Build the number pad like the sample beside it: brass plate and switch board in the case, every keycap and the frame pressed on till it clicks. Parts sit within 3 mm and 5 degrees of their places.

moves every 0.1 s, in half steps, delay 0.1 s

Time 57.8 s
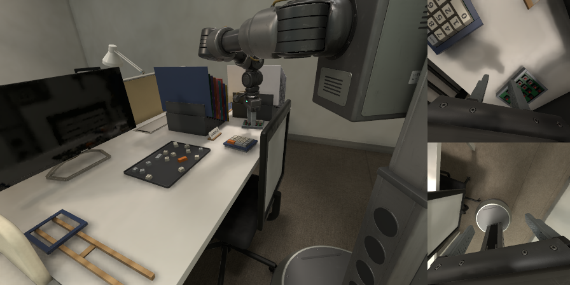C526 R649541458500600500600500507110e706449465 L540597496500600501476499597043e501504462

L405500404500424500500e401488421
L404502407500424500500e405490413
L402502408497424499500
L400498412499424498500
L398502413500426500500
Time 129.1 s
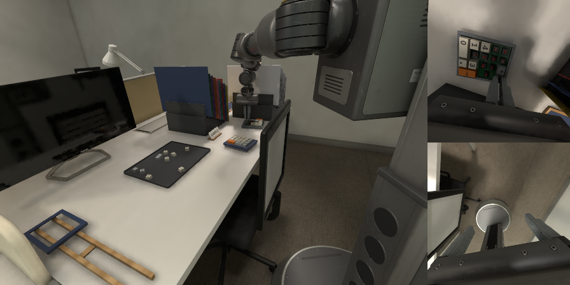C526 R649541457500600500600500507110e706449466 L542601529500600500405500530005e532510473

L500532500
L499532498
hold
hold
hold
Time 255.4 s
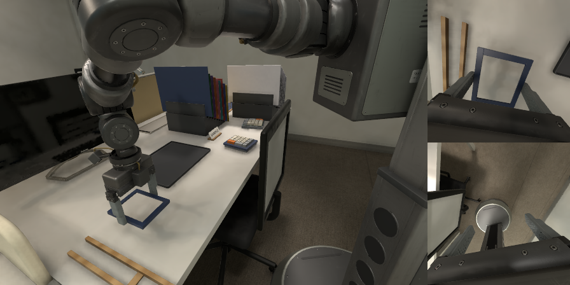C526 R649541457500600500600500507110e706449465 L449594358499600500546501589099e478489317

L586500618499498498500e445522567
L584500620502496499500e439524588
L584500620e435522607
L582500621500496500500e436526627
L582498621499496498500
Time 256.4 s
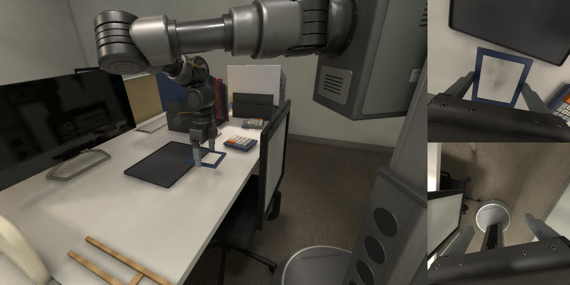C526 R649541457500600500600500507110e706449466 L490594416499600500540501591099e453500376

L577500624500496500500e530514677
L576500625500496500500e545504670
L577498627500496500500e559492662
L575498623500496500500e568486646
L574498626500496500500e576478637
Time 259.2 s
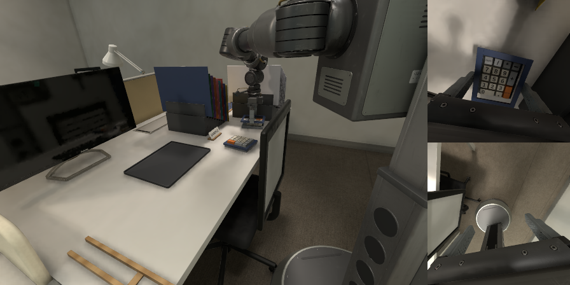C526 R649541457500600500600500507110e706449465 L549599519499600500531500595099e521505471

L502524496510500505500
L502518499e501506497
L501510502e508500502
L500504504
L498502504
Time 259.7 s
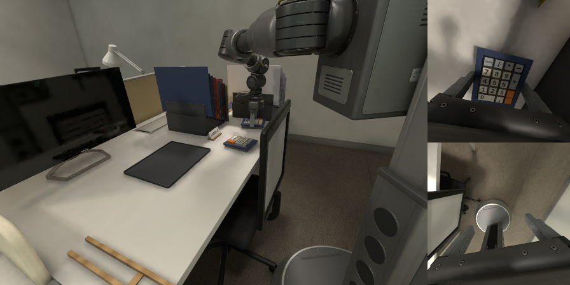C526 R649541457500600500600500507110e706449466 L549604519496600506531496595099e520507470

L498502504499500498500
L498502504495500496500
L499504503489500493500
hold
hold
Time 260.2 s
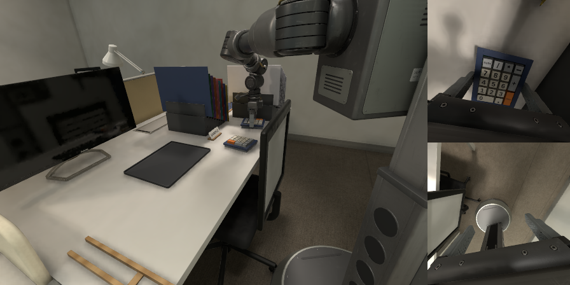C526 R649541457500600500600500507110e706449466 L549605519500600500531500595099e522508471

hold
hold
L500500500500500500510
L500500500500500500507
hold
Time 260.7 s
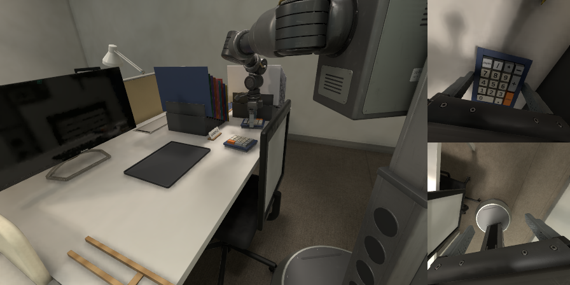C526 R649541457500600500600500507110e706449466 L549605519500600500531500595108e523508471

L500500500
L500494500
L500484500
L500480500
L500490500
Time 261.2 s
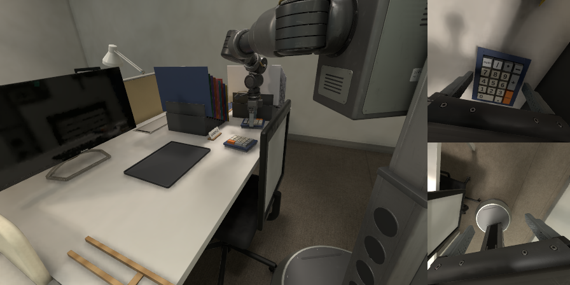C526 R649541457500600500600500507110e706449466 L549603519500600500531500595106e523508471

hold
hold
hold
L500500500500500500475
hold
hold
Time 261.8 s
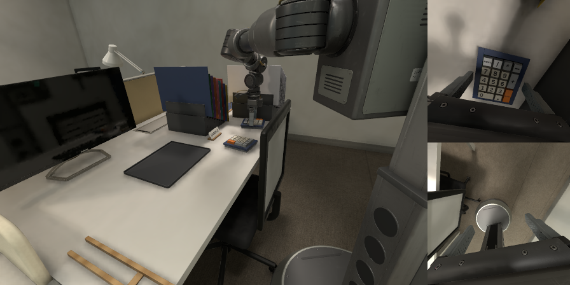C526 R649541457500600500600500507110e706449466 L549602519500600500531500595104e522507471

hold
hold
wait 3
L500510500
L500520500
L499524498
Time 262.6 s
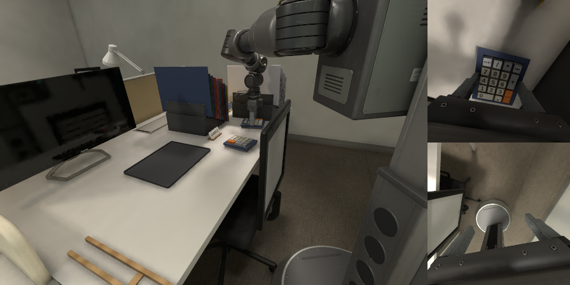C526 R649541457500600500600500507110e706449466 L549603519500600500531500595081e522507471

L499528498
L499530498
hold
hold
L499510498
L499494498
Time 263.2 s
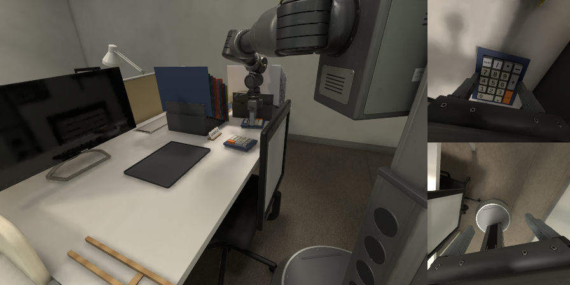C526 R649541457500600500600500507110e706449466 L549603519500600500530500595081e523508471

L499476498
L502458499
L502452499
L501460497
L498472501
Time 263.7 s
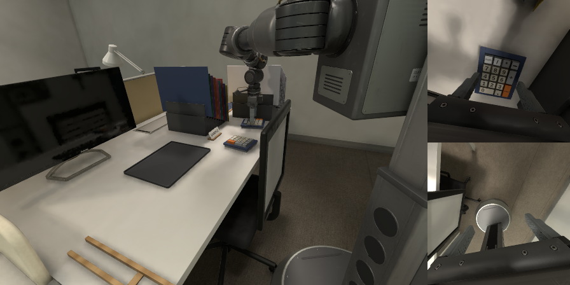C526 R649541457500600500600500507110e706449466 L549597519500600500531500595081e521504471

L498484501
L500494500
hold
hold
hold
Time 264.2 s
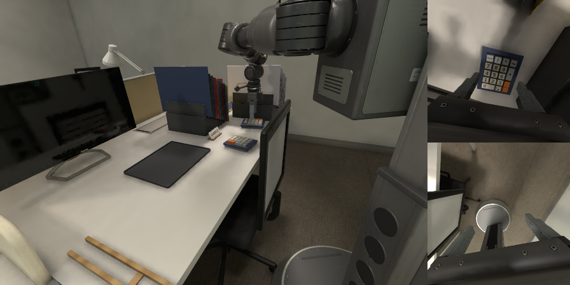C526 R649541457500600500600500507110e706449466 L549593519500600500531500595081e520501471

hold
L490500480
L478500457
L462500427500502500500e416492468
L449500407500502500460e400490454
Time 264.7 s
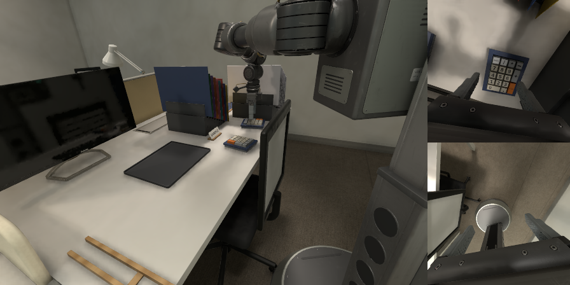C526 R649541458500600500600500507110e706449466 L546593514500600500531500595081e515501469

L440500389500504500460e390488441
L436500379500504500460
L435500373500504500460
L432500373
L432500373497504499500
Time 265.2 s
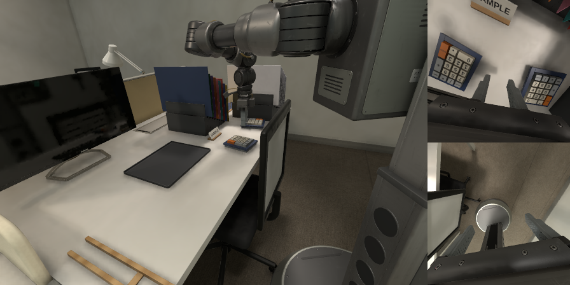C526 R649541458500600500600500507110e706449466 L531593487499600501533499594030e490499455

L432502373497504499500
L433500374
L433500374500504500500e423498392
L435500373
L435500373497504499500
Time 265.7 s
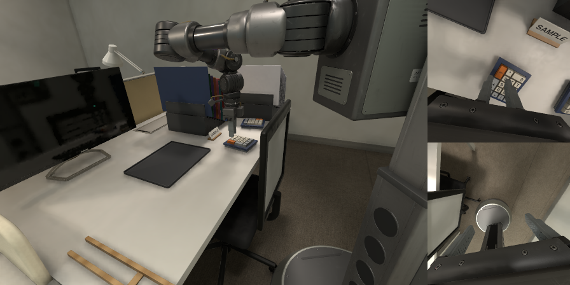C526 R649541458500600500600500507110e706449466 L514593456500600501536499593026e468500431

L433502374497504499500
L432502373
L433500374500504500500
L434498376
L434500376498504501500
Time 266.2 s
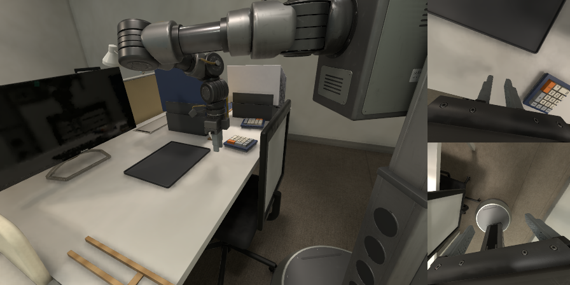C526 R649541457500600500600500507110e706449466 L498593425500600501539499592026e454501396

L436502375
L435500373498504501500
L433498374
L432498373500504500500
L434500376e580484337
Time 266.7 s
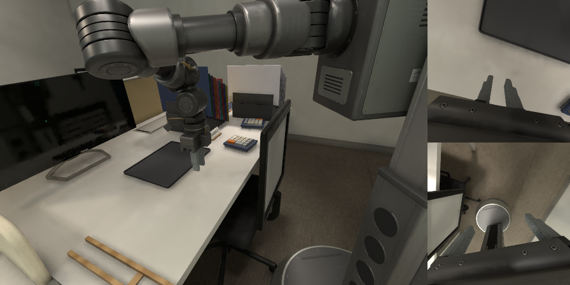C526 R649541457500600500600500507110e706449466 L482593395500600500542500591026e458498349

L434500376500504500500e587490356
L433500374501504502500e589488378
L434500372499504503500e586482399
L435500373498504501500e574482423
L433500374500504500500e564482441
